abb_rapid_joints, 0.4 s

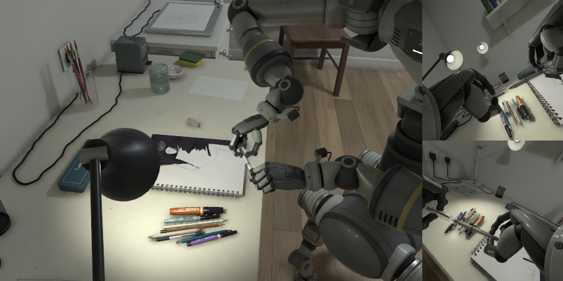R joints 90 66 -106 138 5 -77 130, 530 -201 118, 32 26 -91, 84 -51 15, 0, tips 15 28 90, 18 45 92, 6 38 53, -9 36 47, -18 35 43. L joints 71 30 -88 113 -25 -44 94, 580 -101 131, 44 -51 -74, -68 36 -64, 1, tips 15 -28 90, 16 -46 92, 5 -38 53, -9 -36 47, -18 -35 42. Torso joints 190. Camera 1019 331 725, -47 -64 -61, -81 59 0
T_ROB_R: MoveAbsJ [89.5,65.6,-106.1,137.9,5.1,-77.0,129.5], vmax, fine, tool0;
T_ROB_R: g_MoveTo 0.4;
T_ROB_R: Set_thumb [15.3,28.4,90.4];
T_ROB_R: Set_index [17.6,45.2,91.8];
T_ROB_R: Set_middle [5.5,37.7,52.8];
T_ROB_R: Set_ring [-8.6,35.9,47.0];
T_ROB_R: Set_little [-18.3,35.3,42.7];
T_ROB_L: MoveAbsJ [70.5,29.9,-88.0,112.8,-24.8,-44.2,93.6], vmax, fine, tool0;
T_ROB_L: g_MoveTo 0.6;
T_ROB_L: Set_thumb [15.0,-28.4,90.2];
T_ROB_L: Set_index [16.3,-45.6,91.6];
T_ROB_L: Set_middle [5.2,-37.5,52.5];
T_ROB_L: Set_ring [-8.9,-36.1,47.1];
T_ROB_L: Set_little [-18.4,-35.1,42.4];
Set_torso [189.8];

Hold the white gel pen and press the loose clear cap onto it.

T_ROB_R: MoveAbsJ [89.5,64.3,-105.7,137.6,5.7,-78.1,129.5], vmax, fine, tool0;
T_ROB_R: Set_thumb [17.1,37.5,85.5];
T_ROB_R: Set_index [17.0,37.2,86.7];
T_ROB_R: Set_middle [5.5,36.9,53.4];
T_ROB_R: Set_ring [-9.0,35.3,47.5];
T_ROB_R: Set_little [-17.9,35.0,42.8];
T_ROB_L: MoveAbsJ [70.1,28.7,-87.9,112.8,-25.0,-46.0,93.0], vmax, fine, tool0;
T_ROB_L: g_MoveTo 0.0;
T_ROB_L: Set_thumb [16.5,-39.4,84.3];
T_ROB_L: Set_index [17.7,-35.6,85.5];
T_ROB_L: Set_middle [5.2,-37.3,53.0];
T_ROB_L: Set_ring [-9.1,-36.3,47.0];
T_ROB_L: Set_little [-18.1,-35.1,42.4];
